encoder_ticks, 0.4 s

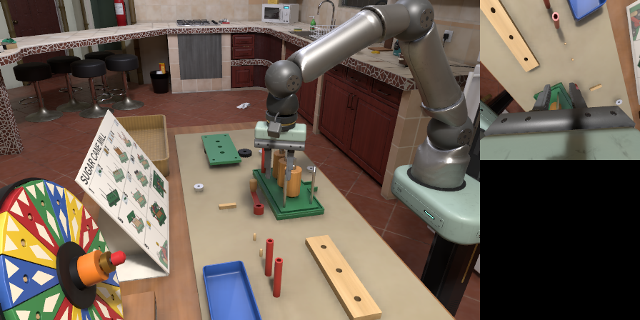R joints -4 31 10 83 -5 67 -52, 599 111 194, -1 0 -100, 92 -38 -1, 36. Torso joints 506. Base. Camera 848 803 592, -20 -87 -45, -98 22 1
1998,2400,2163,2988,1986,2815,1453,36,506,0,0,2048

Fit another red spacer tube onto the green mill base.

1893,2539,2168,2788,1965,2874,1548,36,506,0,0,2048
